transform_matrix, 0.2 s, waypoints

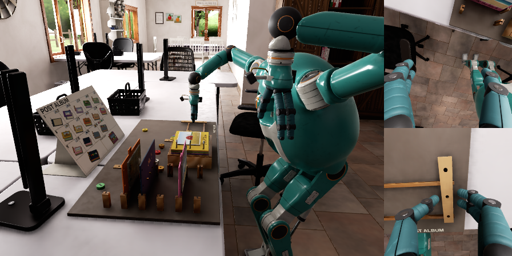R 387 -421 782, 0 1 -100, -22 -98 -1, 34, tips 0 -26 145, 12 25 146, -12 25 146. L 319 424 1053, 0 0 -100, 0 -100 0, 126, tips 0 75 145, 12 -74 147, -12 -74 147. Base. Camera 619 1017 1275, -14 -92 -35, -99 15 1
right matrix: 0.976 -0.220 0.004 0.387 -0.220 -0.975 0.008 -0.421 0.002 -0.008 -1.000 0.782; gripper: 0.034; thumb: 0.000 -0.026 0.145; index: 0.012 0.025 0.146; middle: -0.012 0.025 0.146
left matrix: 1.000 -0.001 0.000 0.319 -0.001 -1.000 0.000 0.424 0.000 0.000 -1.000 1.053; gripper: 0.126; thumb: 0.000 0.075 0.145; index: 0.012 -0.074 0.147; middle: -0.012 -0.074 0.147
base: 0.000 0.000 0.000

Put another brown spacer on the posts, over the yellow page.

right matrix: 0.975 -0.220 0.003 0.387 -0.220 -0.975 0.008 -0.421 0.001 -0.009 -1.000 0.778; gripper: 0.035; thumb: 0.000 -0.027 0.145; index: 0.012 0.026 0.147; middle: -0.012 0.025 0.147
